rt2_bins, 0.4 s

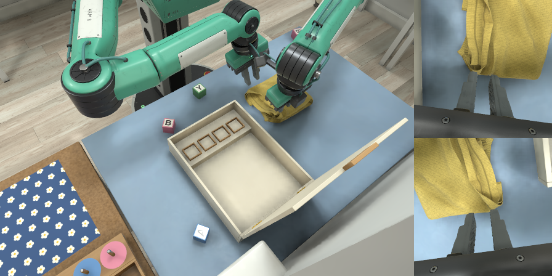R 460 -13 846, 14 23 -96, -5 -97 -24, 21. L 590 -3 845, -14 23 -96, 2 97 23, 17. Camera 882 -466 1474, -43 30 -85, 56 83 1

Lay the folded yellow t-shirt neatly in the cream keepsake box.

0 122 143 144 106 127 128 207 132 146 144 109 128 138 215
